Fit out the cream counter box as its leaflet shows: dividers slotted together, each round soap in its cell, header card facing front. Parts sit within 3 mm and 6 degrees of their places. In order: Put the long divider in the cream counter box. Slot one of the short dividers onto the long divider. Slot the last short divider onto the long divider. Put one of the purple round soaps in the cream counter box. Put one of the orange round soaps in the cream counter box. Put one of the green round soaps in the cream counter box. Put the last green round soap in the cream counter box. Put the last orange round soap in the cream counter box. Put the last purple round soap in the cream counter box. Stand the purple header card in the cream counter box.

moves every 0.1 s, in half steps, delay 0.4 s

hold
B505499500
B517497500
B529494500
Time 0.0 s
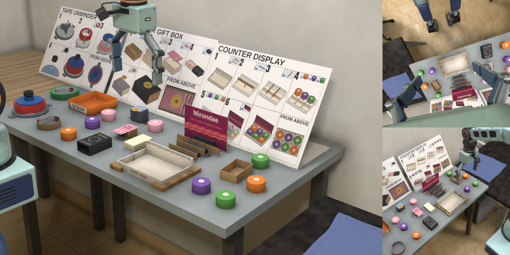C523 R465609582499600500429499571138e399509532

B532494500
B524496500
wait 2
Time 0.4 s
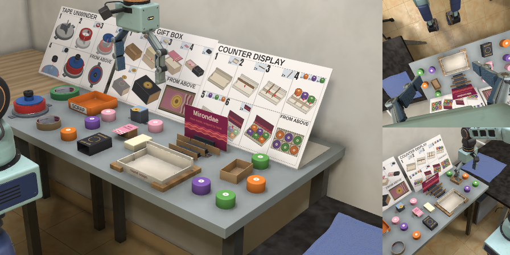C523 R468608584500600500429499571138e401509534

hold
hold
hold
hold
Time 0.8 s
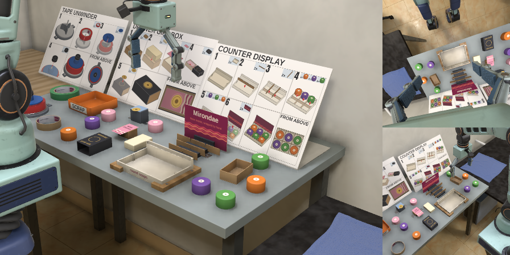C523 R476609590499600500429499571138e410509540

R504506506500506500460
R509514516500516500460
R515522527500526500460
R517528533500532500460
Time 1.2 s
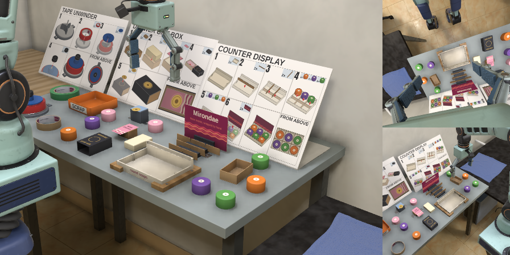C523 R475609589499600500429499571138e409509540

R519532537500536500460
R521532539500536500460
R521532539500536498460
R521532539502538498460
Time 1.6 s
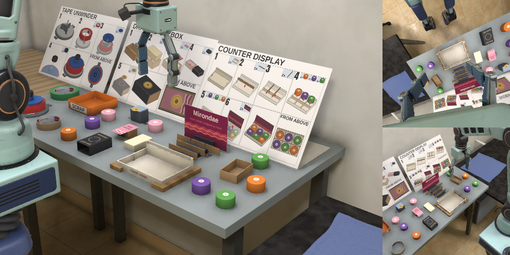C523 R478612593499600500440499580106e412510543

R521530539502536498460
R521532537500536500472
R519532539500536500500
R521532539502536498500
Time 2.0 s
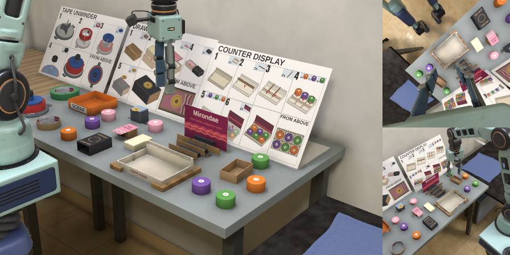C523 R482619602499600499464500593048e417513553

R521532537502538498500
R521532537502538498500
R521532539500536500500
R519532539500536500500
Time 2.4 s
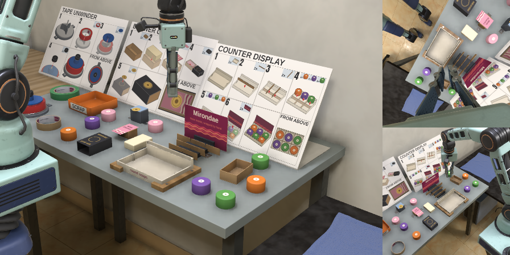C523 R487626610499600499491501600013e422518562

R521532539502538498500
R521530537502536498500
R521530537502536498500
R521534539500536498500
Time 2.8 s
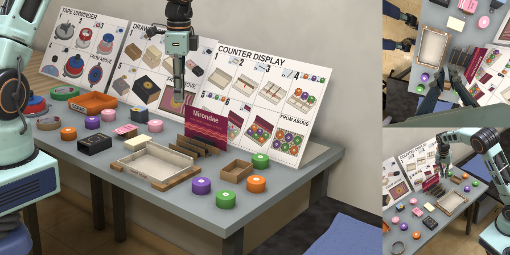C523 R491633618499600499520501598013e426524571

R521532539500536500500
R519530537502534500500
R515524527502528498500
R509516518502520498500
